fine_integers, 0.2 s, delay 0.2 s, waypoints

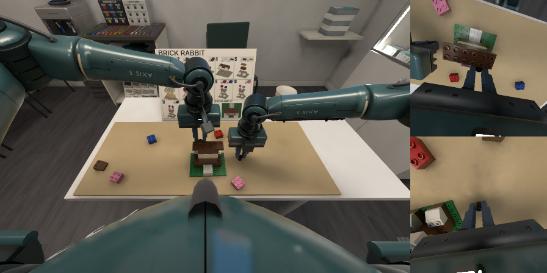R 410 -130 765, 0 0 -100, 0 -100 0, 14. L 411 16 853, 0 0 -100, -2 100 0, 14. Base. Head 0 49. Camera 107 0 1214, 66 0 -75, 0 -100 0
41034,-13021,76510,31395,-76,-25,1415,41123,1586,85274,360,-31409,60,1414,0,0,0,11,8552

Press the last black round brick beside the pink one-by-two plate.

41091,-13007,76567,31401,-72,-15,0,41123,1584,85074,242,-31415,71,2365,-3,2,1,-3,8552
